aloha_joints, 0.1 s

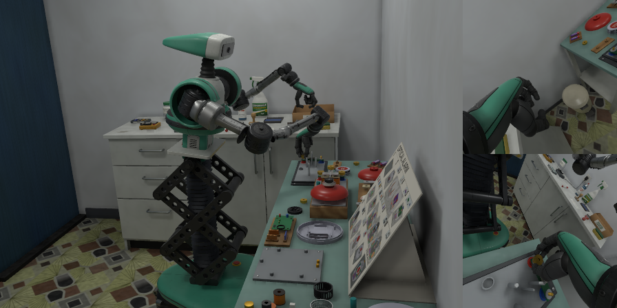R joints 69 13 -65 76 94 -89 -74, 444 56 46, 0 0 -100, -64 77 0, 18, tips 16 32 124, 24 64 125, 6 66 125, -10 40 65, -21 39 59. L joints 2 65 27 127 67 -86 19, 432 363 192, 0 0 -100, -100 9 0, 12, tips 18 -28 106, 18 -66 108, 6 -43 74, -9 -40 66, -22 -39 59. Torso joints 238. Base. Camera 647 -1959 648, -25 93 -28, 97 24 -7
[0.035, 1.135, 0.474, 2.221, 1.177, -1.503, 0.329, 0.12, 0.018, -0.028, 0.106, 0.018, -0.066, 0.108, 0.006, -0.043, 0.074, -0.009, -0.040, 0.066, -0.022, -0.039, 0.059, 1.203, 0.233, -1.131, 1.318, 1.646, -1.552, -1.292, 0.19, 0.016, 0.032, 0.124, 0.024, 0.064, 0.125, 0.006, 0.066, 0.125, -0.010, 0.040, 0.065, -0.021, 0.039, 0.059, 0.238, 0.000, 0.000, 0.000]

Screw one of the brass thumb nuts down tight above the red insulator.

[0.035, 1.134, 0.476, 2.224, 1.178, -1.505, 0.331, 0.13, 0.018, -0.028, 0.106, 0.017, -0.066, 0.107, 0.006, -0.043, 0.074, -0.010, -0.040, 0.066, -0.021, -0.039, 0.059, 1.201, 0.234, -1.127, 1.324, 1.646, -1.559, -1.295, 0.02, 0.016, 0.043, 0.120, 0.023, 0.057, 0.124, 0.006, 0.060, 0.124, -0.010, 0.039, 0.061, -0.020, 0.040, 0.056, 0.238, 0.000, 0.000, 0.000]
